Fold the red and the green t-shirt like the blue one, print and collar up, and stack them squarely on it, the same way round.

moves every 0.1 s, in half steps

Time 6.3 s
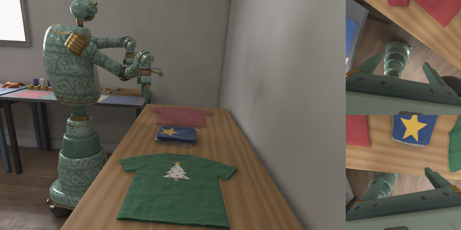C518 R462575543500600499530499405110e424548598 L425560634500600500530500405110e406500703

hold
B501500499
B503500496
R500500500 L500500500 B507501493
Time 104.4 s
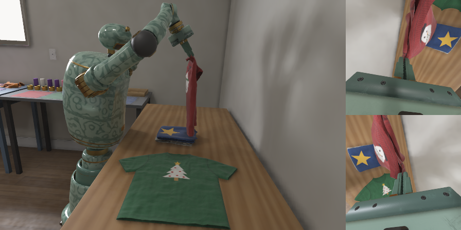C518 R522513518555584502583445496002e474502456 L524514554555584497417555504003e467485621

R512502498 L510498497500500503500
R512500498500500503500 L512498498500500503500
R513500497501498504500 L514498499500500503500
R513502497501500504500 L513498497500500503500
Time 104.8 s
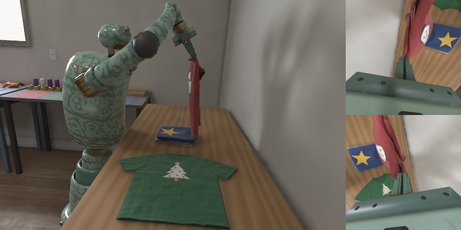C518 R525514517552585503585448496002e475503457 L527514553553585497415553505003e469486619

R513502497500500503500 L512498495500500503500
R512502498500500503500 L512498498501498504500
R512500498 L512498498
R507500499501500502500 L507498499498500501500
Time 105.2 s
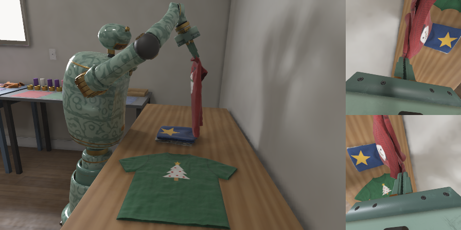C518 R528514517551586503586450496002e476504458 L530514553550586498414550504003e470487616

hold
L498498501500500500500
hold
hold
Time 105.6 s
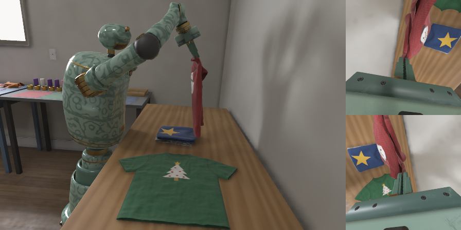C518 R528514517550586503586450495002e476504459 L530514553550586498414550504003e471487616

hold
hold
hold
hold
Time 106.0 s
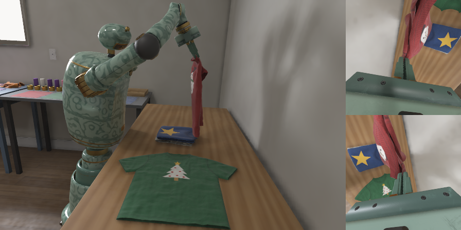C518 R528514517550586503586450495002e476504459 L530514553550586498414550504003e471487616

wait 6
R500506503498500501500 L498506501
R501512504500500503500 L500512503500500503500
R501514504500500503500 L502514506
R500514503500500503500 L501512507500500503500
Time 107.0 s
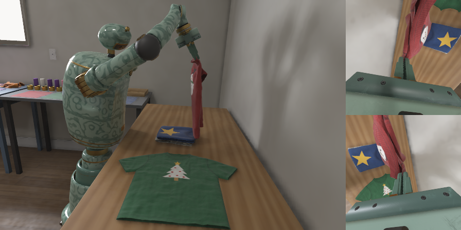C518 R529516518549587503587451495002e477505459 L530516554549587497413549505003e471488617

R498514504500500503500 L498512504501500504500
R497514503500500503500 L497512503
R494516499501498504500 L494514499500500503500
R490514500501498504500 L490514500501498504500
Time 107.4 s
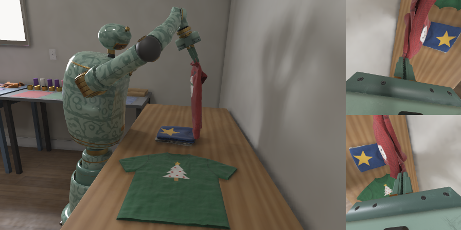C518 R528520518547588503588453496002e478506458 L530519554547588497412547505003e472489618

R484512500499500506500 L484514500501498504500
R477512501 L477514501499500506500
R474514500499500506500 L476514502499500506500
R474516500501500507500 L476514502499500506500
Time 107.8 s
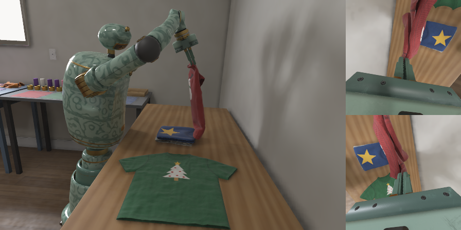C518 R524523518544590503590456496002e477506457 L526523554544590498410544504003e472489619

R476516499 L477516501501500507500
R477516501499500506500 L477518501
R477518501501500507500 L477518501501500504500
R477518501501500507500 L476518502501500507500
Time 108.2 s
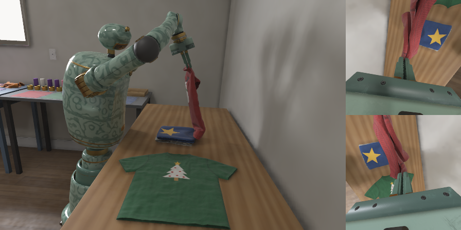C518 R519527518540592503592460495002e476506454 L521527554540592498409540505003e471489621

R474520500501500507500 L474520500499500508500
R474520500499500508500 L474520500501500507500
R473520502499502508500 L474522500502500509500
R472522500499502508500 L476522502502502509500
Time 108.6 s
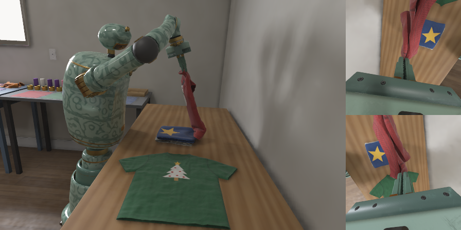C518 R514532518535594503594465495002e475507453 L516532554535594498406535505003e471490622

R473522499502500509500 L474524500499502508500
R472524500502500509500e502512490 L473524502499500508500
R470524501500502510500e501508492 L472524500500500510500
R472522500500502510500e502506496 L474524500500502510500
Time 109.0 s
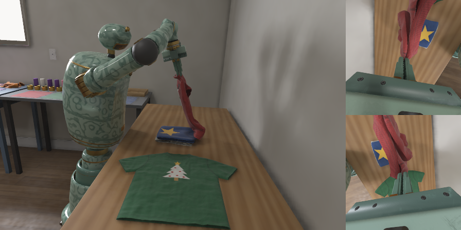C518 R508537518529596503596472494002e475508450 L511537554529596498404529506003e471491624

R482512500 L483514501
L493504501501500502500
hold
hold
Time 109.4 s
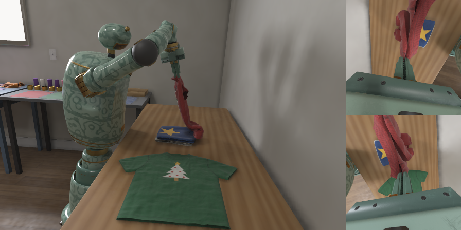C518 R506539518526596504596474493002e476509450 L508539554526597498404526507003e472491624

hold
hold
hold
hold
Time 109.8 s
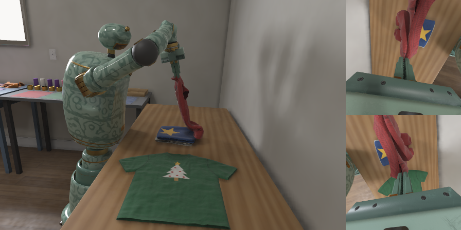C518 R506539518526596504596474493002e476509450 L508539554526596498404526507003e472491624

hold
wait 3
R494496499 L494496499
R489492499 L489492499
R486488499 L486488499
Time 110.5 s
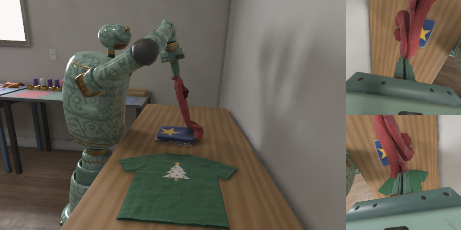C518 R505538518526596504596474493002e475508450 L508538554526596498404526507003e471490624

R486488499 L486488499
R487490500 L487490500
R487490500 L487490500
R487488500499500498500 L487488500
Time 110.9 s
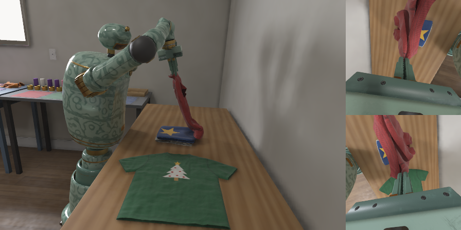C518 R502536518526596504596474493002e474506449 L505536554526596498404526507003e469489624

R487488497 L486488499499500498500e497498503
R487490497 L486490499e501502502
R489490499 L487490500e501502502
R487488500 L489490499e499498498
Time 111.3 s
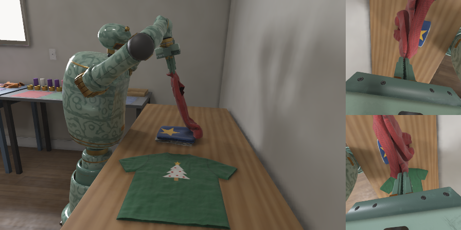C518 R500534518527596503596473493002e472504449 L502534554527596498404527507003e469489625

R487488500 L489490499502500499500e496496498
R492494499
L496498501
hold
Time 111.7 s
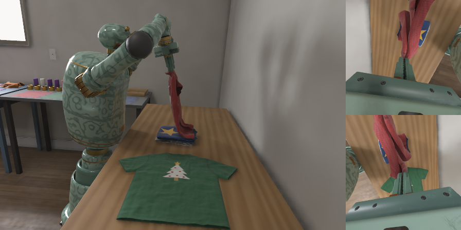C518 R498533518527596503596473493002e471503449 L501533553528596498404528507003e468488625

hold
hold
hold
L500498500
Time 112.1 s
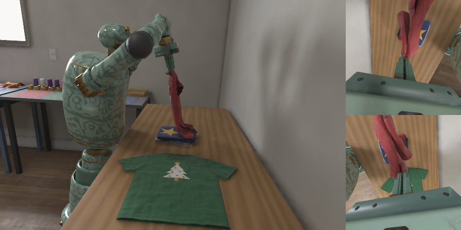C518 R499533518527596503596473493002e471503449 L501533554528596498404528507003e468488625

hold
hold
hold
hold
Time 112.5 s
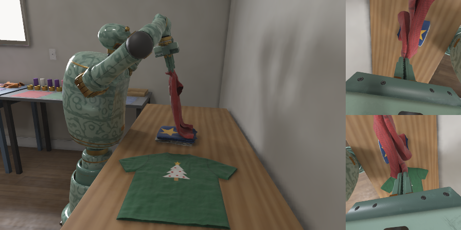C518 R499533518527596503596473493002e471503449 L501533554528596498404528507003e468488625

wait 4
R497500500 L497502500
R493510501501500502500 L494510499500500503500
R490522500501500504500 L490520500499500506500
R487528500499500506500 L488528502501500507500
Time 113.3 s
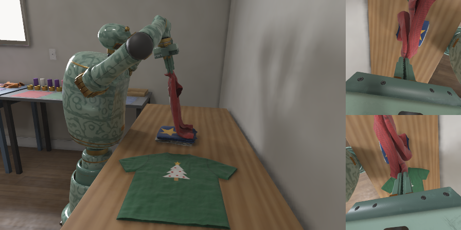C518 R497535518526596504596474493002e471504448 L500535553526597498404526507003e469489625

R487528500501500507500 L488528502501500507500
R486526501501500507500 L488528502501500507500
R486526501501500507500 L486526501501500507500
R486528501501500507500 L486528501501500507500
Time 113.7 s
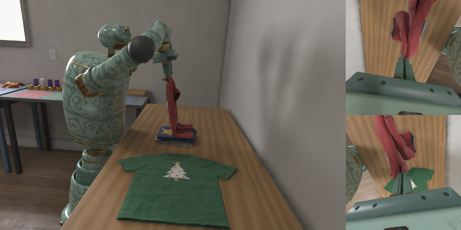C518 R495541518521598504598479493002e473507447 L497541554521598499402521507003e471491626

R486528501501500507500 L486528501499500506500
R483528501501500507500 L486528501499500506500
R483528501501502507500 L484528503501500507500
R483528501499500506500 L481528502501500507500
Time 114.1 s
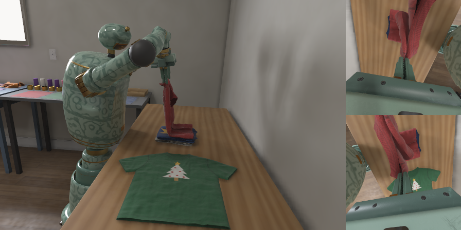C518 R492548518516599504598484492002e474510446 L494548554516599499402516507003e473493627

R483528501501500507500 L483528501501502507500
R481528502501500507500 L484528503501502507500
R481528502501500507500 L483528504501500507500
R478530502501500507500 L480528504501500507500
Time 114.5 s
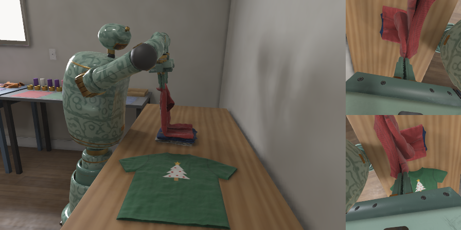C518 R488554519511599505599489493002e475513445 L491554555511599499401511508003e475496627

R478530502501502507500e510522500 L478528502501500507500
R478528502501500507500 L478530502501500507500
R478528502499500508500 L480530504501500507500
R476528502499500508500 L477528503501500507500
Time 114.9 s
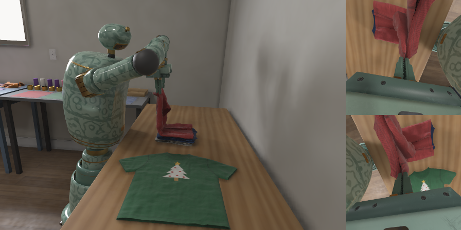C518 R483561519506600505600494492002e477517445 L486561555506600499401506508003e477498628

R474530503501500507500 L477530503501500507500
R476530502501500507500 L476530502501500507500
R477528501501500507500 L477528503501500507500
R486516501 L486516501
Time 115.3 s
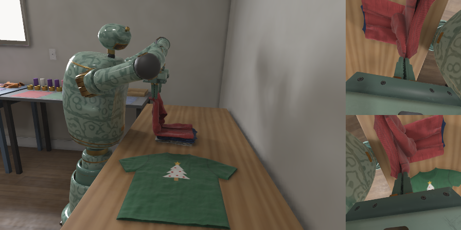C518 R478568519501600505600500492002e479521445 L481568556501600500400501508003e479501628

hold
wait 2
R498500501
hold
hold
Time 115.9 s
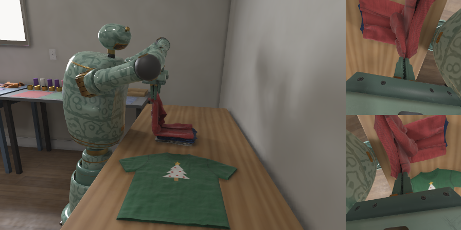C518 R478569520500600505600500492002e479521445 L481568556500600500400500508003e479501627

hold
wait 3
R512502498500500503500 L510504500501500504500
R524506498499500506500 L524508498501500507500
R532510497501500507500 L532510497501500507500
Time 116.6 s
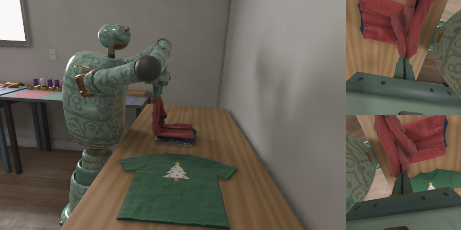C518 R481569519497600505600503492002e479523445 L484570555497600500400497508003e481503627

R532512497501500507500 L532510497501500507500
R530512496501502507500 L530512496501500507500
R533512496501500507500 L533512496501500507500
R536512496502500509500 L534514498501500507500
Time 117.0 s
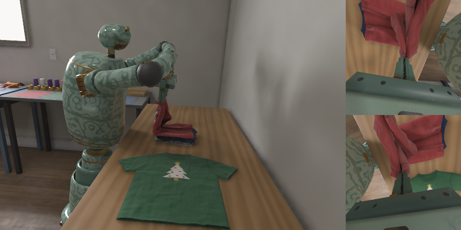C518 R489572519491599506599509492002e481527445 L492572555491600501401491508003e484507626

R537514498502500509500 L536514496499500508500
R537516498501500507500 L539516497500500510500
R539516497499500508500 L540518495500500510500
R540518495500500510500 L540518495500500510500
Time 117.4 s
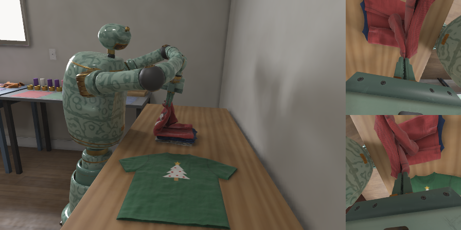C518 R497576518484598506598517492002e482531447 L500576554483599501402483508003e488513623

R542520497500500510500 L540520495502500509500
R539522497502500509500e511530514 L539522497502500509500
R536522496502500509500 L539522497500500510500
R536524496500500510500 L536524496500500510500
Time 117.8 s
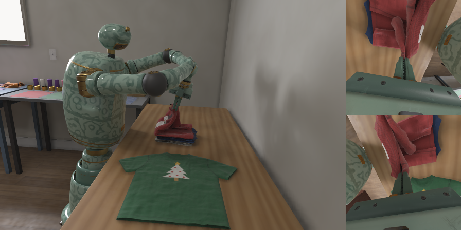C518 R506581517476597507597525492002e485536450 L509582553475597502403475508003e491518618

R534528498500500510500 L534528498500500510500
R534532498500500510500 L536532496500500510500
R533534496500502510500 L535534495500500510500
R533534496502502509500 L533536496500500510500
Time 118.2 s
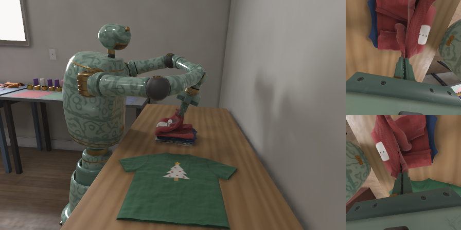C518 R514588517467594508594533492002e487541455 L517589553467594503406467508003e495525612

R530534496502500509500 L532536497500500510500
R526534500502500509500 L526534497502500509500
R522532498501500507500 L522532498501500507500e508542475
R519530498499500506500 L519530498499500506500e508548481
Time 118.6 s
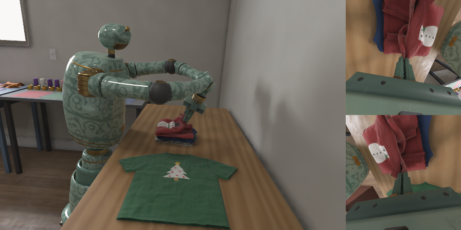C518 R520595516461592509592539492002e489546460 L523597552461592503408460508003e497534606

R516528500499500506500 L517530499501500504500e505546481
R513528500499500506500 L514530499501500504500e503544479
R512528498501500504500 L513528497499500506500e502540477
R512526498501500504500 L512526498501500504500e501532476
